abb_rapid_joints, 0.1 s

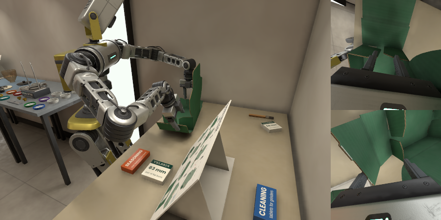R joints 58 43 -77 121 49 -68 95, 414 -71 107, 36 34 -87, 22 87 43, 96. L joints 71 48 -83 92 77 -83 -66, 476 250 90, 2 0 -100, 95 -32 2, 46. Torso joints 427. Base. Camera 420 -877 548, -8 90 -43, 100 7 -4
T_ROB_R: MoveAbsJ [57.7,43.5,-77.5,121.4,48.6,-68.1,95.4], vmax, fine, tool0;
T_ROB_R: g_MoveTo 95.6;
T_ROB_L: MoveAbsJ [71.1,48.5,-82.6,91.6,76.6,-82.8,-65.5], vmax, fine, tool0;
T_ROB_L: g_MoveTo 46.2;
Set_torso [426.7];
Set_base [0.0,0.0,0.0];

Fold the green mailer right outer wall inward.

T_ROB_R: MoveAbsJ [58.4,39.4,-78.8,114.2,54.7,-64.6,90.8], vmax, fine, tool0;
T_ROB_R: g_MoveTo 95.5;
T_ROB_L: MoveAbsJ [70.5,47.8,-83.2,90.4,76.7,-82.7,-66.1], vmax, fine, tool0;
T_ROB_L: g_MoveTo 46.5;
